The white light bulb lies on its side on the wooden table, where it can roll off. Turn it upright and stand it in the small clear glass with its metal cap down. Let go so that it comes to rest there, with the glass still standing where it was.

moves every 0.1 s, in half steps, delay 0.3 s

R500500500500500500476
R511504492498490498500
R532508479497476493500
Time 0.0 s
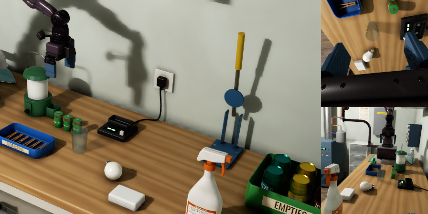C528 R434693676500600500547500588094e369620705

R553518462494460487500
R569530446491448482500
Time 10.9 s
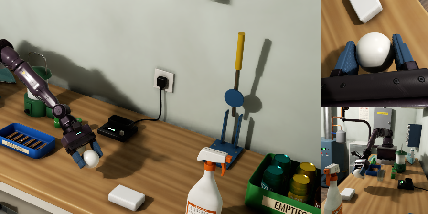C528 R473737609566558451430521432057e386675671

R526452537477458466500
R519458548479456468500
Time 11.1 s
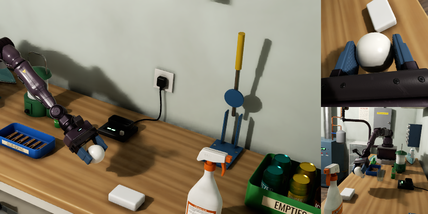C528 R477731610579544456444522420057e387674673

R511460556480452471500
R502464563484450471500
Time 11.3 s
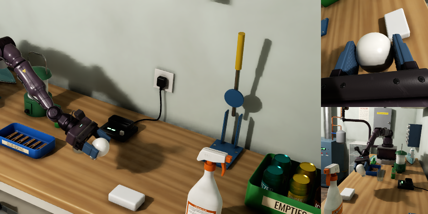C528 R480726614589530466460520411057e387674673

R492470572486450471500e486506486
R484476576488448474500
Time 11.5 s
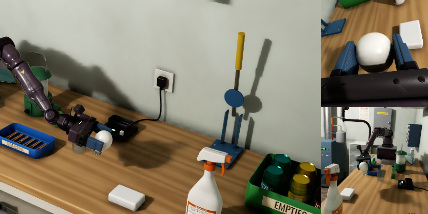C528 R481722620596518481478517404057e386674672

R471480578490446476500
R461484581491446478500
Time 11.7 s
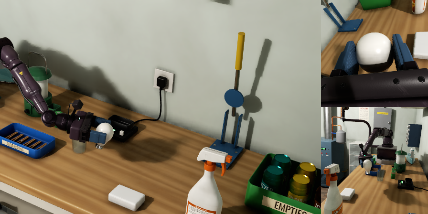C528 R481718627600507498497513401057e385674670

R448490581495444479500
R439496577497444481500
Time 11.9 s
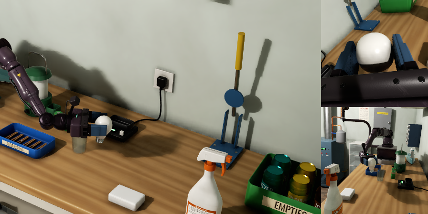C528 R478716636599498517517508402057e384675669

R432504572498446486500
R431510564498450488500
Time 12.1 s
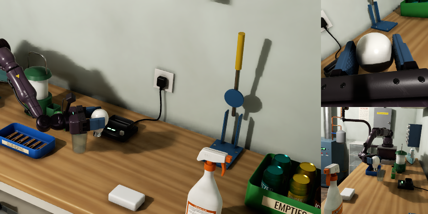C528 R472715644593491536537504407057e383675669

R442514547499462492500
R457514529499474496500
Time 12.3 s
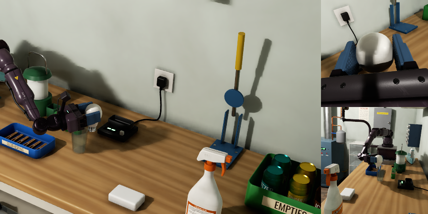C528 R465715652583487554554500416057e382675668

R477510515
R493504505500496500500
